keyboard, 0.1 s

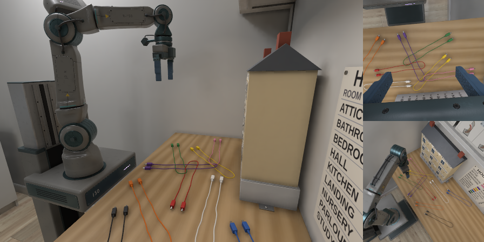R -69 23 769, 0 100 0, 32 0 95, 110. Base. Camera 1268, 0 26 96, 100 2 0

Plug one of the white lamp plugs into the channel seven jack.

> f9
